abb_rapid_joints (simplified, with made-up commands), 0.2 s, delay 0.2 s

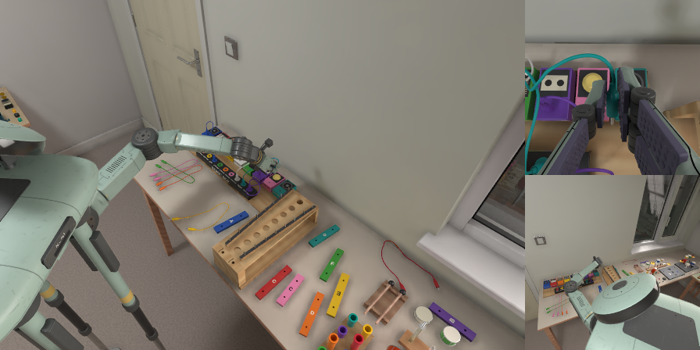R joints 20 99 88 82 117 72 -63, 623 -625 167, 47 -46 -75, -70 -72 0, 11. Torso joints 568. Base. Camera -392 -653 1108, 71 5 -70, 7 -100 -1
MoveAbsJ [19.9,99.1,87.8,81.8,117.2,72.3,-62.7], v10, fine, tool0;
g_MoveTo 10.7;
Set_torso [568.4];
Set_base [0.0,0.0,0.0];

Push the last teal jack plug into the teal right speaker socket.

MoveAbsJ [24.4,93.8,93.8,79.5,130.3,65.6,-71.0], v200, fine, tool0;
g_MoveTo 6.3;
Set_base [-0.1,-0.2,0.0];
